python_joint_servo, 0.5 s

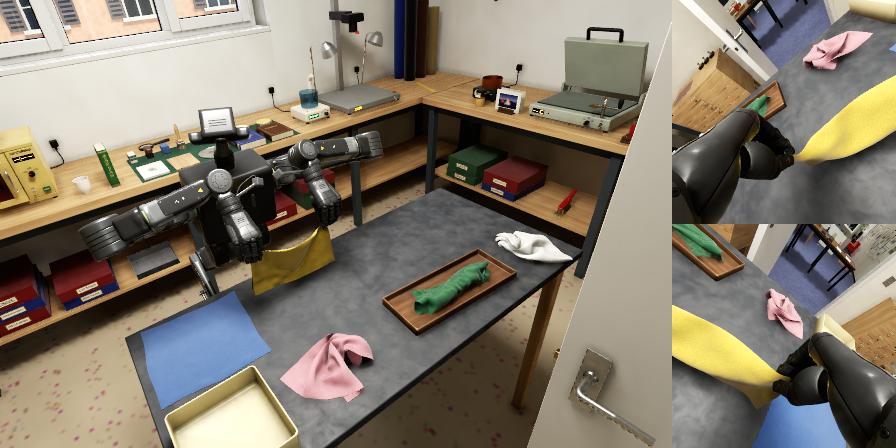R joints 124 39 -83 122 82 -94 82, 441 -101 162, 0 1 -100, 100 0 0, 0, tips 16 40 125, 21 51 126, 3 48 126, -13 47 122, -27 48 109. L joints 120 44 -77 123 81 -98 78, 441 132 166, 0 0 -100, -100 0 0, 0, tips 15 -43 124, 21 -54 127, 5 -42 123, -13 -47 122, -28 -48 109. Torso joints 180. Base. Camera 1318 -406 823, -70 46 -54, 59 80 -8
right.servo_j([2.168, 0.685, -1.441, 2.133, 1.426, -1.642, 1.439])
right.gripper.move(0.000)
right.move_thumb(0.016, 0.040, 0.125)
right.move_index(0.021, 0.051, 0.126)
right.move_middle(0.003, 0.048, 0.126)
right.move_ring(-0.013, 0.047, 0.122)
right.move_little(-0.027, 0.048, 0.109)
left.servo_j([2.101, 0.764, -1.351, 2.154, 1.412, -1.703, 1.358])
left.gripper.move(0.000)
left.move_thumb(0.015, -0.043, 0.124)
left.move_index(0.021, -0.054, 0.127)
left.move_middle(0.005, -0.042, 0.123)
left.move_ring(-0.013, -0.047, 0.122)
left.move_little(-0.028, -0.048, 0.109)
torso.move(0.180)
base.move(0.000, 0.000, 0.000)

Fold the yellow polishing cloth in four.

right.servo_j([2.170, 0.678, -1.445, 2.130, 1.429, -1.654, 1.445])
right.move_thumb(0.020, 0.075, 0.106)
right.move_index(0.019, 0.028, 0.115)
right.move_middle(0.005, 0.037, 0.119)
left.servo_j([2.095, 0.761, -1.354, 2.157, 1.407, -1.700, 1.361])
left.move_thumb(0.020, -0.077, 0.105)
left.move_index(0.019, -0.031, 0.116)
left.move_middle(0.005, -0.036, 0.120)
left.move_ring(-0.012, -0.046, 0.122)
left.move_little(-0.027, -0.048, 0.109)
